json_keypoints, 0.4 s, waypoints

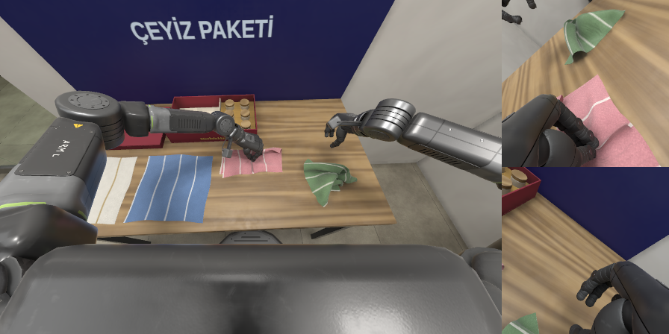R 434 -282 152, 0 0 -100, 100 0 0, 31, tips 15 24 124, 24 70 125, 6 70 125, -10 40 66, -21 39 59. L 441 -10 17, 0 0 -100, -4 100 0, 0, tips 13 -40 125, 23 -48 125, 5 -48 125, -9 -40 61, -20 -39 55. Base. Head 0 60. Camera 64 -2 614, 49 0 -87, 0 -100 0
{"right": {"points": [433.7, -282.7, 272.3, 408.7, -282.3, 152.2, 459.4, -282.1, 152.4], "thumb": [14.9, 23.9, 123.9], "index": [24.2, 69.5, 125.0], "middle": [6.4, 69.7, 125.1], "ring": [-9.7, 40.0, 66.2], "little": [-21.4, 39.0, 59.2]}, "left": {"points": [441.5, -10.0, 136.8, 441.0, 0.4, 16.8, 441.9, -19.5, 16.8], "thumb": [13.5, -40.4, 124.8], "index": [22.9, -47.7, 124.8], "middle": [5.4, -48.3, 124.9], "ring": [-9.4, -39.9, 60.5], "little": [-20.4, -39.0, 54.5]}, "base": [0.0, 0.0, 0.000], "head": [0.000, 1.046]}

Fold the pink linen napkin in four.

{"right": {"points": [434.8, -282.3, 271.5, 409.8, -282.1, 151.4, 460.5, -281.8, 151.5], "thumb": [14.9, 24.0, 123.9], "index": [24.2, 69.4, 125.0], "middle": [6.4, 70.1, 125.2], "ring": [-9.7, 40.0, 66.4], "little": [-21.3, 39.3, 59.0]}, "left": {"points": [442.2, -9.9, 134.9, 441.6, 0.4, 15.0, 442.6, -19.5, 14.9], "thumb": [18.7, -71.1, 110.4], "index": [19.1, -34.7, 119.1], "middle": [4.8, -36.2, 117.7], "ring": [-10.4, -40.9, 57.2], "little": [-20.9, -40.1, 51.6]}, "base": [0.3, 0.3, 0.000], "head": [-0.004, 1.038]}
